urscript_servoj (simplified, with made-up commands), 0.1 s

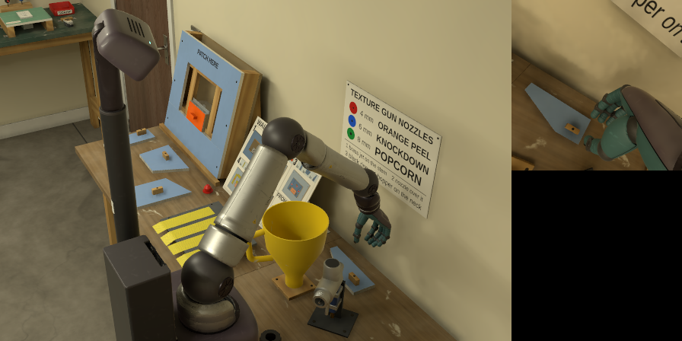R joints -21 49 -13 81 16 31 5, 631 150 175, -29 10 -95, 96 -2 -29, 29, tips 15 24 124, 21 69 125, 4 69 125, -13 69 121, -28 71 109. Torso joints 836. Base. Camera -387 -978 1334, 43 73 -53, 87 -50 1
servoj([-0.3617, 0.8476, -0.2196, 1.4149, 0.2844, 0.5424, 0.0874])
rq_move(177)
set_thumb([0.015, 0.024, 0.124])
set_index([0.021, 0.069, 0.125])
set_middle([0.004, 0.069, 0.125])
set_ring([-0.013, 0.069, 0.121])
set_little([-0.028, 0.071, 0.109])
set_torso([0.836])
set_base([0.000, 0.000, 0.0000])

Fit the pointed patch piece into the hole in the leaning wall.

servoj([-0.4179, 0.9775, -0.2545, 1.4009, 0.2670, 0.4493, 0.1386])
set_ring([-0.013, 0.069, 0.122])
set_little([-0.028, 0.072, 0.109])
